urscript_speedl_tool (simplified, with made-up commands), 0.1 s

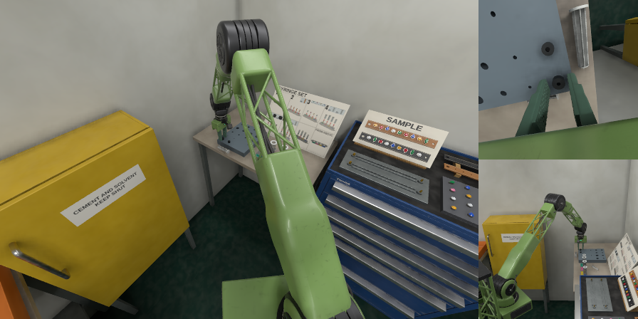R -99 703 907, 0 100 0, -61 0 -79, 29. Base. Head -5 44. Camera 741, 0 69 72, 100 0 0

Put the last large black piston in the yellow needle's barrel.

speedl(in_tool([0.001, 0.001, 0.009, 0.00, 0.00, 0.00]), a=5)
rq_move(183)
set_base([0.000, 0.000, 0.00])
set_head([0.00, 0.00])
